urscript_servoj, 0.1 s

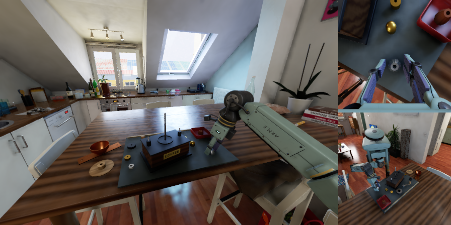R joints 64 103 -61 96 -67 100 -18, 711 -67 31, 16 24 -96, 85 -53 1, 45. Torso joints 600. Base. Head 13 19. Camera 247 21 353, 92 21 -32, 22 -97 0
servoj([1.1248, 1.7994, -1.0680, 1.6717, -1.1719, 1.7507, -0.3082])
rq_move(159)
set_torso([0.600])
set_base([0.000, 0.000, 0.0000])
set_head([0.2256, 0.3308])

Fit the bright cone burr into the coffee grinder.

servoj([1.1246, 1.7978, -1.0691, 1.6718, -1.1702, 1.7511, -0.3080])
rq_move(209)
set_base([0.000, 0.000, 0.0002])
